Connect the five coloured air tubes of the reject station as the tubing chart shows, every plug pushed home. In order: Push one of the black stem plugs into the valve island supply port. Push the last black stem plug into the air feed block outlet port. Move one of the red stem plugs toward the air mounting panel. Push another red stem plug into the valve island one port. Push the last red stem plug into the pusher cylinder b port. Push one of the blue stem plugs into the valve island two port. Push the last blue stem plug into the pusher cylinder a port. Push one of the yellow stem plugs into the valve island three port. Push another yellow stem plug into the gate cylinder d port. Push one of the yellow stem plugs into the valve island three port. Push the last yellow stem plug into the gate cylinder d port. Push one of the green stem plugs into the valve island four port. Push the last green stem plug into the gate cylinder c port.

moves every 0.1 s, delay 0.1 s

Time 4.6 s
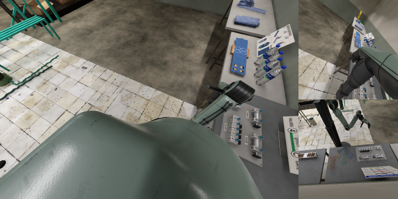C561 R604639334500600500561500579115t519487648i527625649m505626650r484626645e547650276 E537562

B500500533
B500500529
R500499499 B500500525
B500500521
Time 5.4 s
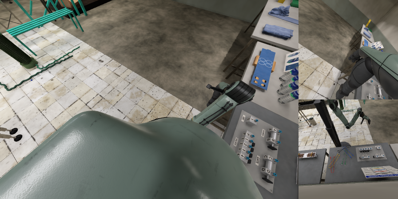C561 R604639333500600500561500579115t519487648i527625649m505626650r484626645e548650276 E537562

B502500501
B509500500
R501501500 B519500499
B530500499
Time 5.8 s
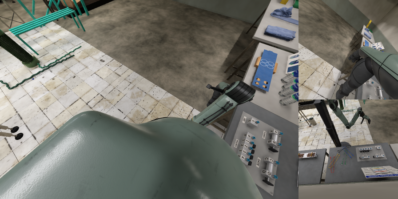C561 R604639334500600500561500579115t519487648i527625649m505626650r484626645e548650277 E537562

B539500500
B547500500
B552500500
B555500500
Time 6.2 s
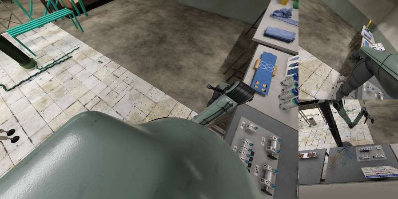C561 R604639333500600500561500579115t519487648i527625649m505626650r484626645e548650276 E537562

B557500500
B557500500
B554500501
B549500501
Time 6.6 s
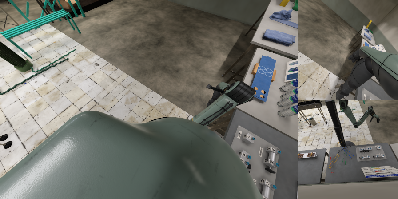C561 R604639333500600500561500579115t519487648i527625649m505626650r484626645e547650276 E537562

B541500500
B533500500
B524500500
B513500500
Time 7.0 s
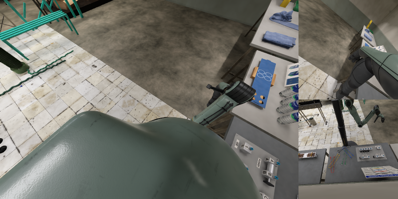C561 R604639333500600500561500579115t519487648i527625649m505626650r484626645e547650275 E537562

B504500499
B500500495
B499500489
B499500483
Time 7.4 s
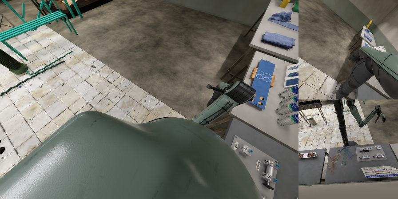C561 R604639333500600500561500579115t519487648i527625649m505626650r484626645e548650276 E537562

B500500478
B500500472
R501500499 B500500467
B500500462
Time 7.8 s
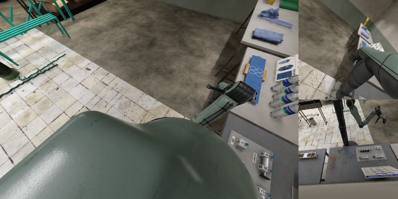C561 R604639333500600500561500579115t519487648i527625649m505626650r484626645e547650276 E537562

R500499499 B500500457
B500500453
B500500449
B500500445
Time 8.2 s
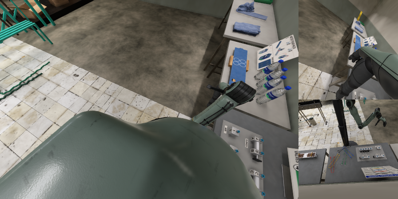C561 R604639333500600500561500579115t519487648i527625649m505626650r484626645e548650276 E537562

R500500499 B500500441
B500500439
B500500437
B500500435
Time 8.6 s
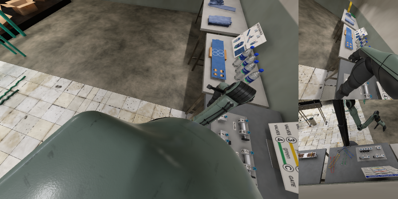C561 R604639333500600500561500579115t519487648i527625649m505626650r484626645e548650276 E537562

B500500433
B500500432
B500500432
B500500432
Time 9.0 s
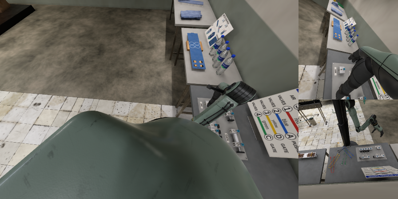C561 R604639333500600500561500579115t519487648i527625649m505626650r484626645e548650276 E537562

B500500432
B500500434
B500500436
B500500437
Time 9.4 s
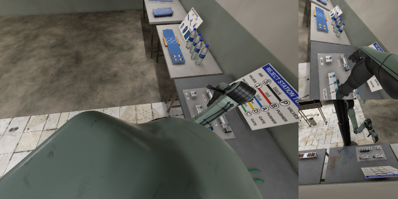C561 R604639333500600500561500579115t519487648i527625649m505626650r484626645e548650276 E537562

B500500440
B500500443
B500500446
B500500450
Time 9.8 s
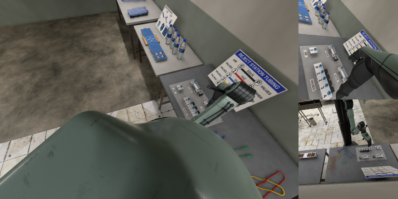C561 R604639333500600500561500579115t519487648i527625649m505626650r484626645e548650276 E537562

B500500455
B500500460
B500500464
B500500469
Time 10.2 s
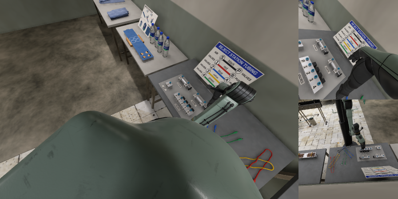C561 R604639333500600500561500579115t519487648i527625649m505626650r484626645e548650276 E537562

R499500501 B500500474
B500500480
B500500486
B500500491
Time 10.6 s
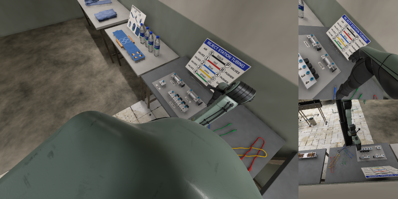C561 R604639333500600500561500579115t519487648i527625649m505626650r484626645e547650276 E537562

hold
hold
hold
R500503500
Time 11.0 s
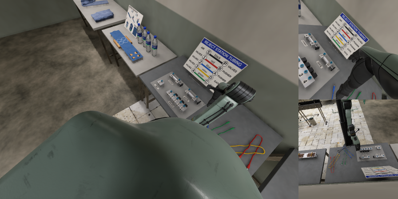C561 R604639333500600500561500579115t519487648i527625649m505626650r484626645e548650276 E537562

R500509500e500509500
R500517500e501518500
R500523500e499522499
R500524500e497522498
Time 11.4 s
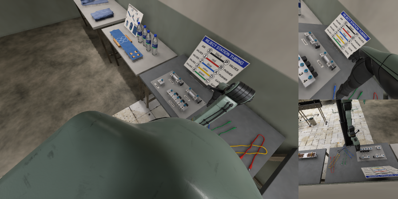C561 R604640333500600500561500579115t519487648i527625649m505626650r484626645e547649276 E537562

R500522500e498521499
R500519500e500520500
R500517500e502519501
R501513500e504517503
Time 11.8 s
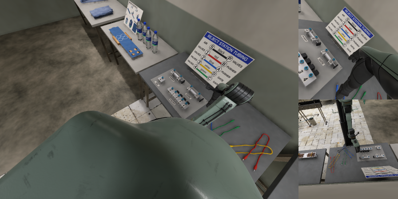C561 R604641333500600500561500579115t519487648i527625649m505626650r484626645e547650275 E537562

hold
hold
hold
R499501499
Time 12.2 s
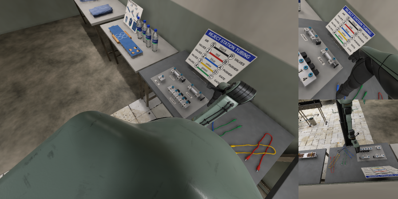C561 R604639333500600500561500579115t519487648i527625649m505626650r484626645e548650276 E537562

hold
hold
Ri498500500m500490500r500497500
Ri496500500m500464493r500471500
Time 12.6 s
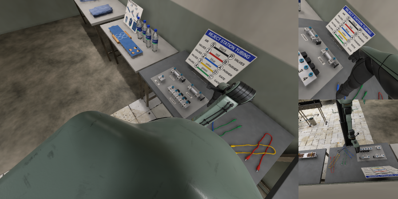C561 R604639333500600500561500579115t519487648i527625649m505625650r484626645e547650276 E537562

Ri494500499m501438469r501436480
Ri494500499m502442451r502431450
Rm503466450r503456442
Rr502485460
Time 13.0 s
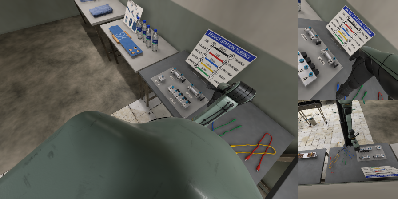C561 R604639333500600500561500579085t519487647i520625648m507558610r485553611e548650276 E537562

hold
Rm500500497r500499493
Rr500501495
E487497
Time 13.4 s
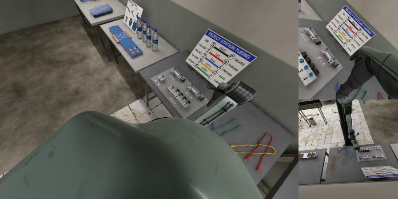C561 R604639333500600500561500579083t519487647i519625648m507552590r487547583e548650276 E537562

E461490
E428481
E397473
E377468
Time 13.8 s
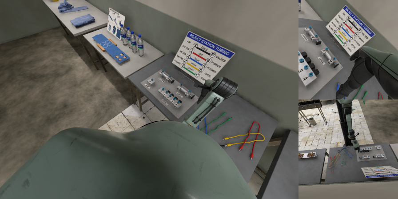C558 R584640351500600500544500590083t519487647i519625648m507553590r487548580e539651283 E526559

E370466
E379468
E402474
E436483
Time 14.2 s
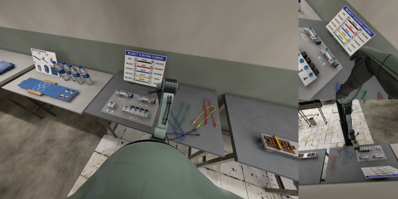C550 R512642375500600500491500600083t519487647i519625648m507553590r487548580e509653295 E495550

hold
hold
hold
hold
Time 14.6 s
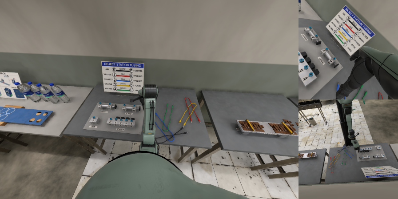C548 R489643374500600500475500597083t519487647i519625648m507553590r487548580e499654295 E485548

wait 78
R505503495501499500500t500502501i500492502
R512506489502498499500t500505501i500488502
R521510481503497499500t500508501i500487501
R527514474503496498500t500510501i500489500
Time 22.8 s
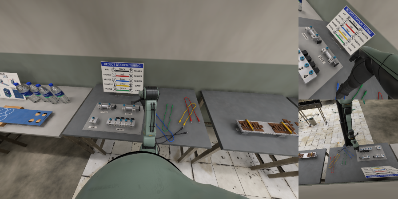C548 R491644372501600502474499596078t520489648i519618650m507553590r487548580e500655291 E485548

R530516472503495498500t500510501i500490500
R530516472502495498500i500490496
R530516473502496498500t500504499i500489491
R529516473502496498500t499503498i501490485
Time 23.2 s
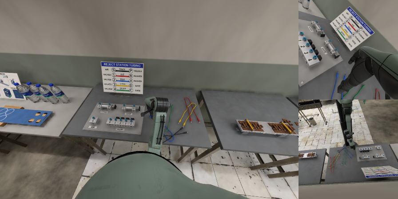C548 R504651360503600507467495594057t520502651i520603649m507553590r487548580e504661277 E485548

R529517472502496498500t499506499i502491485
R530517473503497498500t500508499i502491490
R530517473502497498500t501509495i502491496
R529518473502496498500t501510488i501490499
